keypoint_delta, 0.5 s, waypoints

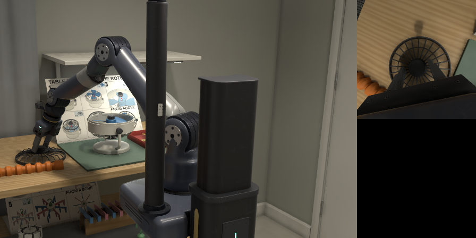R -524 526 1654, -39 91 14, 34 0 94, 60. Base. Camera 1416, 1 24 97, 100 -3 0

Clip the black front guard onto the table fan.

R500500499512500538487500465
